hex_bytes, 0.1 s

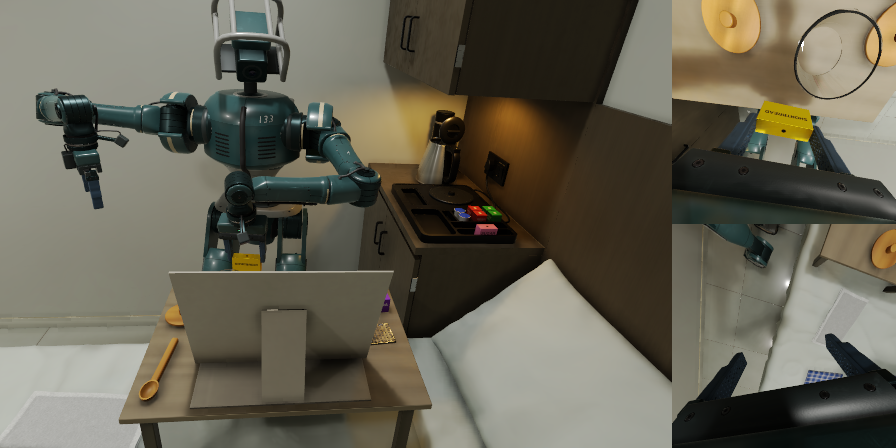R -573 438 946, 0 100 0, 60 0 -80, 110. L -190 563 904, 2 98 21, -100 2 1, 71. Base. Camera 1494, 3 45 89, 100 -7 0

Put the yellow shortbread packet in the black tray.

8008008008008008000007E86A378D7CA80070C5B8800800800
